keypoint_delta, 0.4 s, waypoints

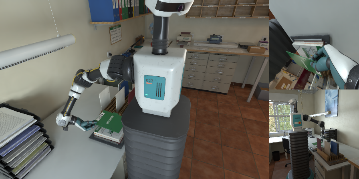R -307 742 792, 96 -6 27, 7 100 -3, 0, tips 16 40 124, 21 52 125, 4 51 125, -13 48 121, -26 53 107. Base. Camera 864, -2 51 86, 100 4 0

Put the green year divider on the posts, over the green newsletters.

R500503499500501501500501500t498531484i498478489m500493497r501497499l500500500 B500500500
